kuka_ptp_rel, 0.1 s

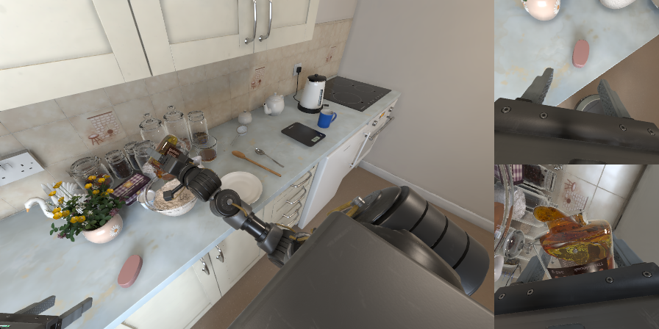R joints 18 10 -17 111 4 -36 68, 673 -185 237, 98 17 0, -9 54 84, 87. L joints 90 47 -105 140 -46 -37 -58, 447 151 163, 45 -46 -77, -71 -71 1, 72. Torso joints 862. Camera 112 -57 655, 55 -50 -67, -68 -74 0

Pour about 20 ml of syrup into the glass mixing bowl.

R: GRIP(77.4)
